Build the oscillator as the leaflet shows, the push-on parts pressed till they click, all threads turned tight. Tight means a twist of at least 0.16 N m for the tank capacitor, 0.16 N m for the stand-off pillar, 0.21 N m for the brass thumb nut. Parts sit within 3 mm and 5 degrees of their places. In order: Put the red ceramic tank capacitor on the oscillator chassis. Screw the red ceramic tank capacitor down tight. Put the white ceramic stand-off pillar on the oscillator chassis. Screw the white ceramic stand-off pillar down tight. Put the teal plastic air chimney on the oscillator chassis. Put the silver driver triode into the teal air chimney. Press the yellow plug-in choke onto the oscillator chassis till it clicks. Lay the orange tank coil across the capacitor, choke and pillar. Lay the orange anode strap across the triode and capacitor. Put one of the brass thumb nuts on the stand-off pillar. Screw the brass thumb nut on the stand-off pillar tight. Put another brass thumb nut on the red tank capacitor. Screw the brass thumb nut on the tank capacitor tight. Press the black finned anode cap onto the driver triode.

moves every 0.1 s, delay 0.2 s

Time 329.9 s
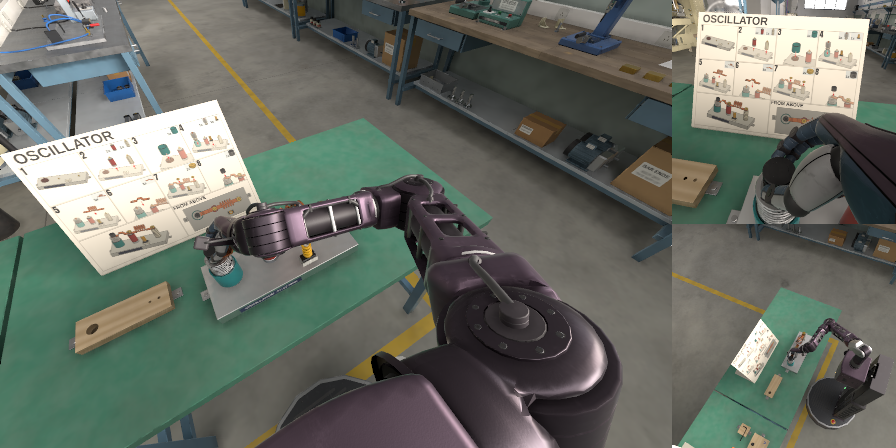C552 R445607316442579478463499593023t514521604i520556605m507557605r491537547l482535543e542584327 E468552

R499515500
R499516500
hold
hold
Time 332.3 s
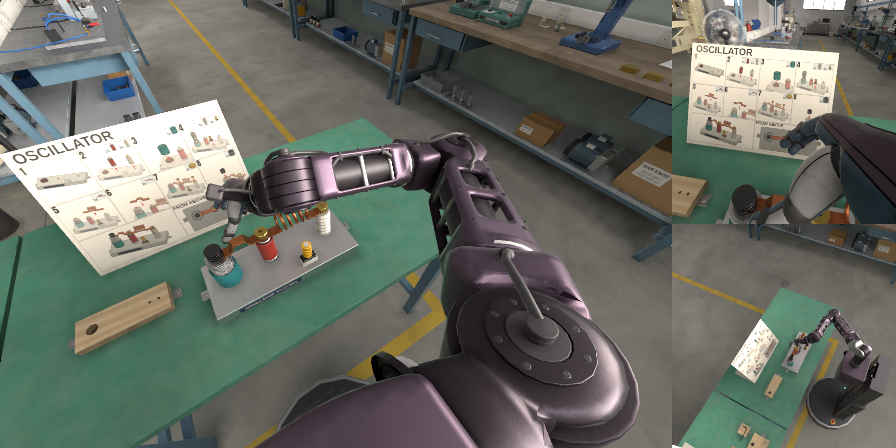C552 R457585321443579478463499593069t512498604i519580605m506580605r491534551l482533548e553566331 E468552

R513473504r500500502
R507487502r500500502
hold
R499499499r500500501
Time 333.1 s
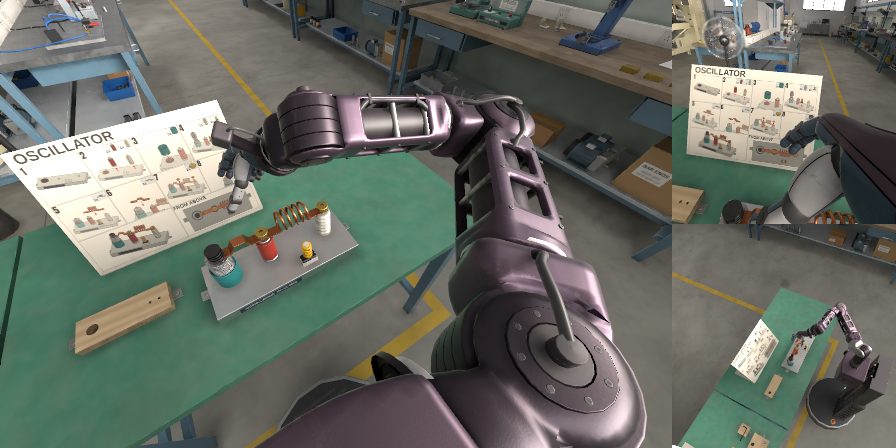C552 R464571323443579478463500593070t512498604i519580605m506581605r492534555l482533550e561552331 E468552

hold
hold
hold
hold
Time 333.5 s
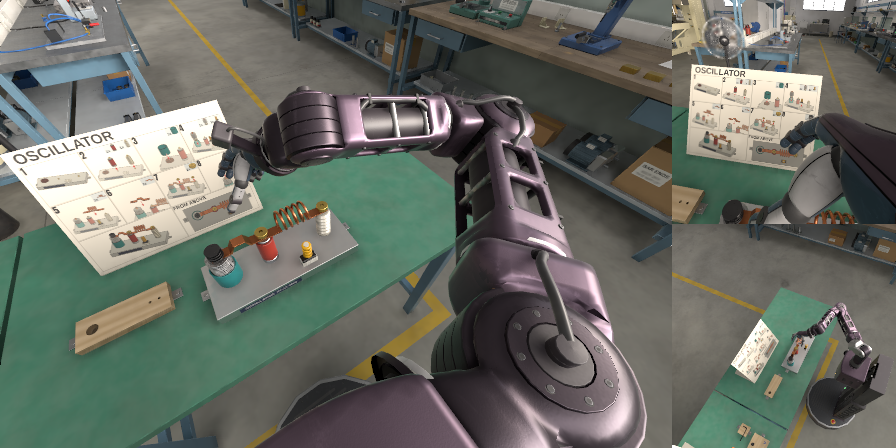C552 R464571323443579478463500593070t512498604i519580605m506581605r492534555l482533550e561552331 E468552

done
